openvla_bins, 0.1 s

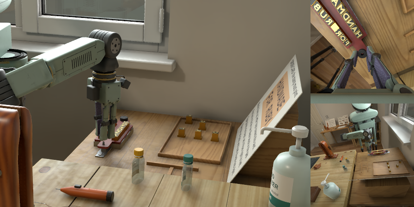R -144 77 1432, -4 95 31, 68 25 -69, 24. Base. Camera 585, 4 -95 -31

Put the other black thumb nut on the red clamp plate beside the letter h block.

128 131 130 128 128 128 38 128 128 128
